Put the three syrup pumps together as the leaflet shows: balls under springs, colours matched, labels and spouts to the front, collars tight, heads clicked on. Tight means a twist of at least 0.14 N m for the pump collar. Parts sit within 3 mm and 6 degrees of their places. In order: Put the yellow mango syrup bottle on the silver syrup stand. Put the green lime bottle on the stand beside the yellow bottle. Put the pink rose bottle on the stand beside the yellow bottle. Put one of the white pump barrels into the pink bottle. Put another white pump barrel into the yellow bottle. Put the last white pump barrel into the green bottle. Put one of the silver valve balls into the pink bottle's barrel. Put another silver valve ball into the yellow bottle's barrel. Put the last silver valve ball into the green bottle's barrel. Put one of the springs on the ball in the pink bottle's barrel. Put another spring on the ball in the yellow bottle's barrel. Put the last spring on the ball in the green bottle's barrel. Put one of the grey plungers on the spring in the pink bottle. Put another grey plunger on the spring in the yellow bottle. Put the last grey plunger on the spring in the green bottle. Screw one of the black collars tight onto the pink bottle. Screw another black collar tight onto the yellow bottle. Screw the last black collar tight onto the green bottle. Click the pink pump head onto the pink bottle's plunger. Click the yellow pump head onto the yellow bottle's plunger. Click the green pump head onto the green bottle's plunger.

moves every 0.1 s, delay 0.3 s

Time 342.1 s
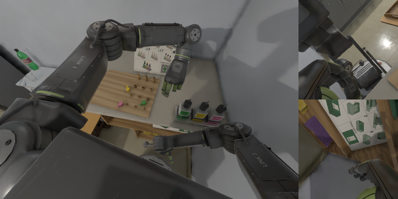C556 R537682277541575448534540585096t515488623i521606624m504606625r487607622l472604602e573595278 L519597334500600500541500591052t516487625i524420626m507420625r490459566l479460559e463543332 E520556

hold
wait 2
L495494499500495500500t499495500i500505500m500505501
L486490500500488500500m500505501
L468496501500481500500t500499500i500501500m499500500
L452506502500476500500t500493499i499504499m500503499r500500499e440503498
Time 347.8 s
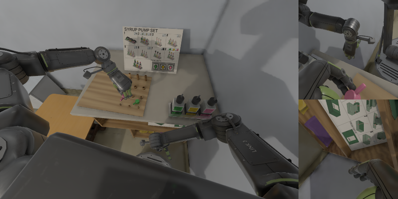C557 R535682280544575451529540587096t515488623i521606624m504606625r487607622l472604602e571595283 L469620338500600501420499560018t515471624i524438625m506437625r490459558l478459552e396551310 E516556

L563478493500495499500i498511497e541490522
L563479494500495500500t503480494m500509497e545488520
L563480494500494500500i498512496e547488517
L563482494500494499500e551488514
L564483494501495499500
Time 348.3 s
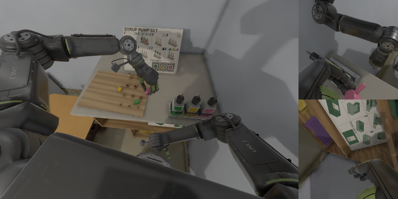C557 R534682279544575451529540587096t515488623i521606624m504606625r487607622l472604602e571595283 L499608336500600500415500553018t515471624i524438626m506437625r490457556l478458551e415545323 E516556

L564485494501495500500
L565486494500494500500
L565488494500494499500e559493497
L565489494501494499500e561493492
L564491495501494500500e562499487
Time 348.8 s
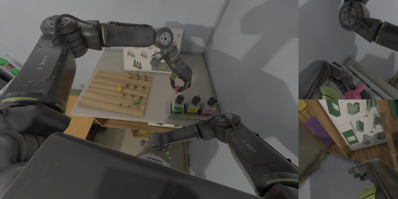C557 R534682279544575451529540587096t515488623i521606624m504606625r487607622l472604602e570595283 L537597333499600500410500543018t516471624i524438626m506438625r490457556l478458551e443539330 E516556

L563493495501494499500e561508483
L555498496501494499500e554518481
L544503497501494500500e546521480
L526509498500495500500e528514485
L510512500e511511493
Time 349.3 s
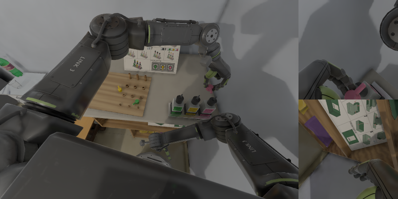C557 R534682279544575451529540587096t515488623i521606624m504606625r487607622l472604602e570595283 L572592330500600500405500532018t516471624i524438626m506438625r490457556l478458551e477538324 E516556

L500509502501499499500e502508499
hold
hold
hold
Lt501480493i498511496
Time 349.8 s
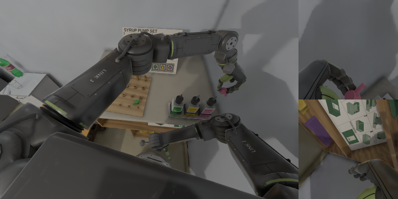C557 R534683279544575451529540587096t515488623i521606624m504606625r487607622l472604602e569595283 L586597329500600500403500526018t516471624i524438626m506438625r490457556l478458551e490545318 E516556

hold
L498499499
L497500499
L497499499
hold
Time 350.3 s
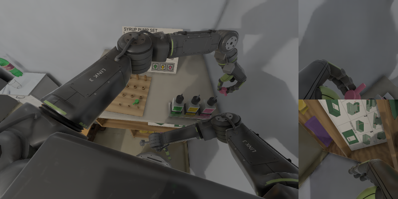C557 R534682279544575451529540587096t515488623i521606624m504606625r487607622l472604602e570595283 L585596329500600500403500526018t515471624i524438626m506438625r490457556l478458551e490545318 E516556

hold
hold
L497506498500498499500
L495513497500497499500e492513506
L495514498500498499500e495514504
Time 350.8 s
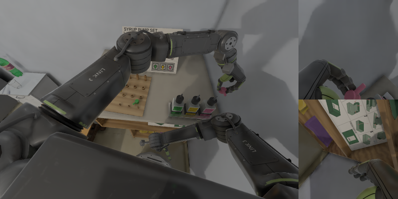C557 R534682279544575451529540587096t515488623i521606624m504606625r487607622l472604602e570595283 L585596329500600500403500526018t515471624i524438625m506438625r490457556l478458551e489545319 E516556

L498511499e497511500
L499509499
L499507499
L499506499
L499503499
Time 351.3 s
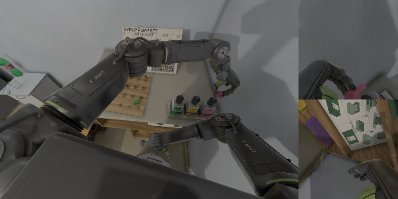C557 R534682279544575451529540587096t515488623i521606624m504606625r487607622l472604602e570595283 L584603329501600500403501523018t515471624i524438625m506438625r490457556l478458551e487550320 E516556

L499503499
L498505500
L498508500
L497511500t503480494
L497513500
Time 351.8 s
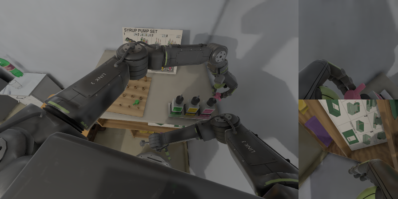C557 R534683279544575451529540587096t515488623i521606624m504606625r487607622l472604602e570596283 L584607329502600500403502523018t514471624i524438625m506438625r490457556l478458551e487553320 E516556

L498514500
L498510500
L498511499
hold
L499505500
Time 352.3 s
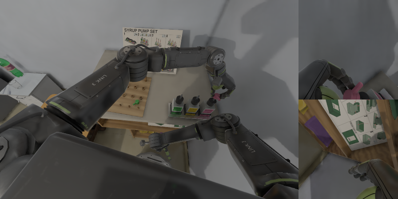C557 R534683280544575451529540587096t515488623i521606624m504606625r487607622l472604602e570596283 L584609329502600500403502523017t514471624i524438625m506438625r490457556l478458551e487555320 E516556

L498499500t505481494i498512496m500504498
L497495499
L498492500501499500500
L499490500502499500500t504484496i498511497m500503499
L499492499502500500500t503487496i498510497m500502499
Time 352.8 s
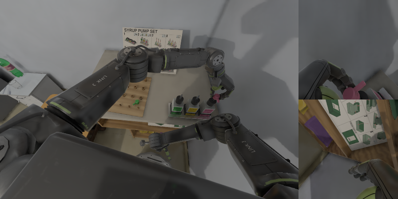C557 R534683280544575451529540587096t515488623i521606624m504606625r487607622l472604602e570596283 L584610329501600500403501523016t514470624i524438625m506441624r490457556l478458551e487555320 E516556

L499496499
L499500500
L499502500
L499502500498500500500
L499501500497500500500
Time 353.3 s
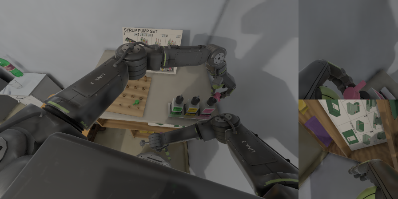C557 R534683279544575451529540587096t515488623i521606624m504606625r487607622l472604602e569596283 L583608329501600502403501523016t515469624i525437626m506440624r490457556l478458551e486553321 E516556

L499500500497500500500
L499499501497500500500
L499499500
hold
hold
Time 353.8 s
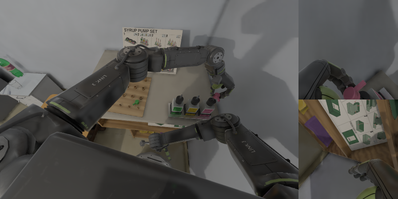C557 R534683279544575451529540587096t515488623i521606624m504606625r487607622l472604602e569596283 L583609330501600498403502523016t515469624i525437626m506440624r490457556l478458551e487555320 E516556

hold
L499495498502500500500
L499492497503500500500
L498490496503500500500
L498491496
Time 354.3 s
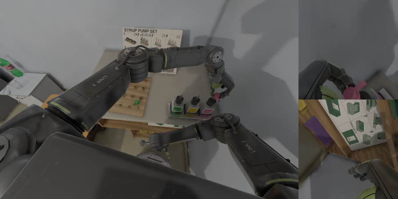C557 R534683279544575451529540587096t515488623i521606624m504606625r487607622l472604602e569596283 L583609330501600497403502523016t515469624i525437626m506440624r490457556l478458551e487556320 E516556

L499492498
L499493499t503486496i497512496m500502499
L499495499t503484496i497513496m500503499
Lt503482494i497514495m500504498
Li498515495
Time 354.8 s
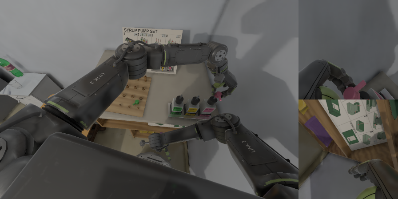C557 R534683279544575451529540587096t515488623i521606624m504606625r487607622l472604602e569596283 L583605329501600501403501523016t515469624i525437626m506440624r490457556l478458551e486553321 E516556

Lt503482494
hold
hold
hold
L499499498
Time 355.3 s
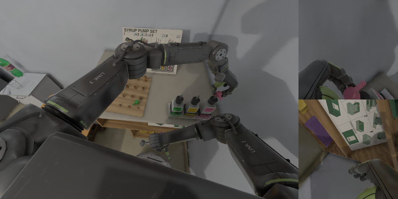C557 R534683279544575451529540587096t515488623i521606624m504606625r487607622l472604602e569596282 L583605329501600500403501523016t515469624i525437626m506440624r490457556l478458551e486552321 E516556

L499501498
L499503499
L499503500
L499503499
L499503499
L499503499
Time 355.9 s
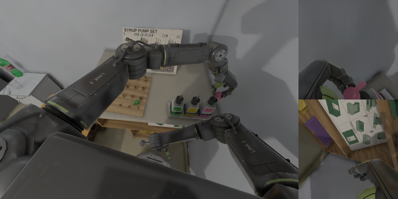C557 R534683279544575451529540587096t515488623i521606624m504606625r487607622l472604602e569596282 L583606329501600500403501523016t515469624i525437626m506440624r490457556l478458551e486553320 E516556

L499503499
L499503499
L499503499
L499502499
hold
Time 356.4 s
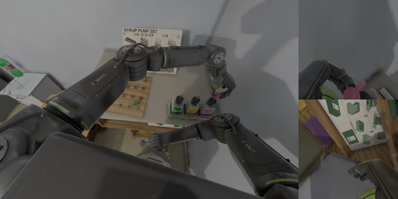C557 R534683279544575451529540587096t515488623i521606624m504606625r487607622l472604602e569596282 L583608329501600500403501523016t515469624i525437626m506440624r490457556l478458551e486554320 E516556

hold
L498499500499499500500
L498499501498498500500t505482494i496516494m500504499
L498499502498497500500
L498499502498497500500
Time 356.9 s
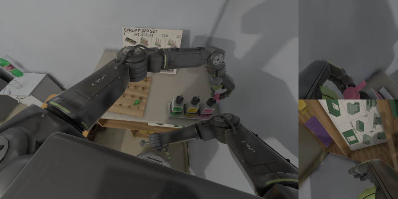C557 R534683279544575451529540587096t515488623i521606624m504606625r487607622l472604602e570596283 L583610329501600500403501523016t515469624i525437626m506440624r490457556l478458551e486555320 E516556

L498500501
L499501499
L499504499
L499507499
L499509499t502482494m500502499
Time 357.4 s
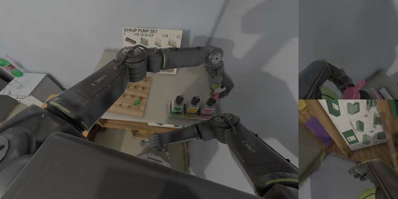C557 R534683279544575451529540587096t515488623i521606624m504606625r487607622l472604602e569596283 L583610330501600497402502519016t516469624i523437626m506440624r490457556l478458551e486556320 E516556

L499510499500500501500
L498512500
L498514500
hold
hold
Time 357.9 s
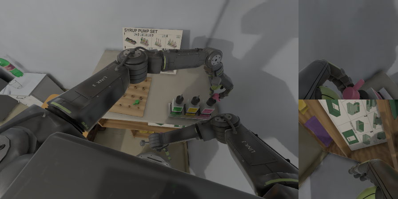C557 R534683280544575451529540587096t515488623i521606624m504606625r487607622l472604602e570596283 L584611330502600497402502519016t516470624i523437625m506441624r490457556l478458551e487557320 E516556

L500496499t502486496i499511496m500505498
L499487498i499510497
L499484498501500500500t501490497e499489501
L499487499502500500500t501489496i499511496m500502499e500490501
L499492499i498512496m500502500e499495500
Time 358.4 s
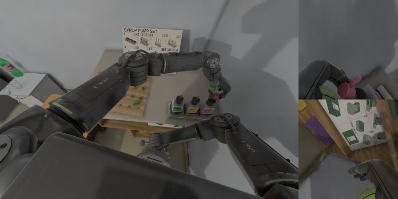C557 R534683279544575451529540587096t515488623i521606624m504606625r487607622l472604602e569595282 L583615330500600497402501519005t516462622i522443624m506442623r490457556l478458551e487559319 E516556

L499497500501500499500e501499501
L499500500
L499503500499500500500t503488497i498513496m500501500
L499502500498500500500
L499502499497500500500
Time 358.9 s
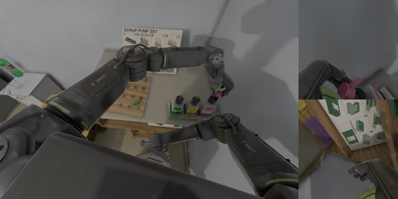C557 R534683279544575451529540587096t515488623i521606624m504606625r487607622l472604602e570595283 L583609330501600499402501519002t514462622i523443624m506448622r490457556l478458551e486554320 E516556

L499500500497500500500t503486495i498514494m500502499
L499499501497500501500
L499498500
hold
hold
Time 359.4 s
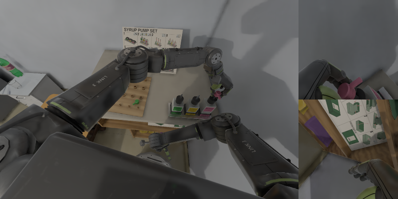C557 R534683279544575451529540587096t515488623i521606624m504606625r487607622l472604602e570595283 L583611331501600495402502519001t514463623i523443625m506449622r490457556l478458551e487556320 E516556

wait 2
L499499499
L499500499
L499501499
L498501499t505486495
L498501499
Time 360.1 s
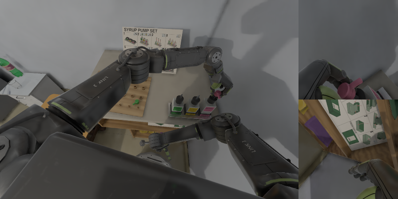C557 R534683279544575451529540587096t515488623i521606624m504606625r487607622l472604602e570595283 L583611331500600494402501518000t514462623i524444625m506450621r490457556l478458551e488556319 E516556

L499501499
L499501499
L499501498
hold
L499500499
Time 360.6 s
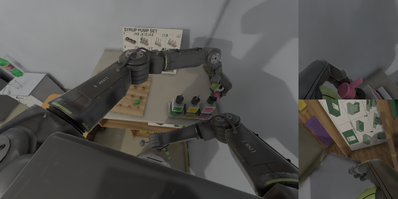C557 R534683279544575451529540587096t515488623i521606624m504606625r487607622l472604602e570595283 L583612331500600494402501518000t514462623i524444625m506450621r490457556l478458551e488557319 E516556

L499500499
hold
Li497515494
hold
hold
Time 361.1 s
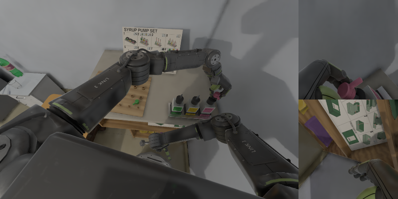C557 R534683279544575451529540587096t515488623i521606624m504606625r487607622l472604602e570595283 L583613331500600494402501519000t514462623i524444625m506450621r490457556l478458551e488558319 E516556

hold
hold
hold
hold
L498498498t505491497i496511496m500499501
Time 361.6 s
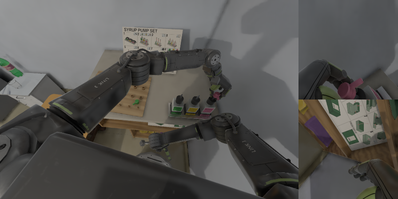C557 R534683279544575451529540587096t515488623i521606624m504606625r487607622l472604602e570595283 L583613331500600494402501519000t514462623i525444625m506450621r490457556l478458551e488558319 E516556

L498498497501501499500t505494499i497509497m500497502
L499498497t504496499i497507498m500496502
L499498496501501500500t502496500i498506499m500496502
Lt501496499r500500501
Lt501496499i499505498m500498501r500501501l501501501
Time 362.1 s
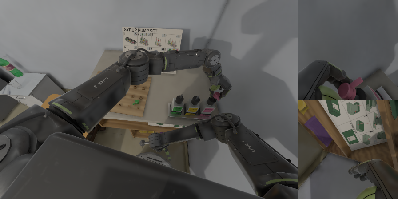C557 R534683279544575451529540587096t515488623i521606624m504606625r487607622l472604602e570595283 L583613330501600494402502519003t516464624i524444625m506448622r490457556l478458551e487558319 E516556

Li499505498r500501502l501501502
Lt501496499r500501502
L499499499t500497499i500503499
Lt500499500i500501500r500500499l500500499
L499500499t500501500i500499500m500499500
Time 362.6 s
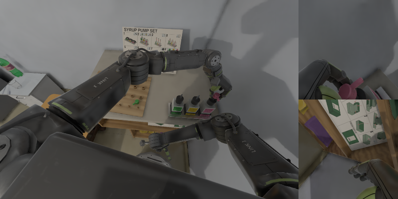C557 R534683279544575451529540587096t515488623i521606624m504606625r487607622l472604602e570595283 L583613330500600495402501520007t516466624i524443625m506445624r490458557l478459552e487558319 E516556

Lt501503500i500497500m500497500
Lt501505500i500495500m500495500
Lt500517500i501482500m500483501r500500503l500500502
L499499498t499515500i499482499m500484501r500501504l501501505
L499499498t499509500i499488500m500487501
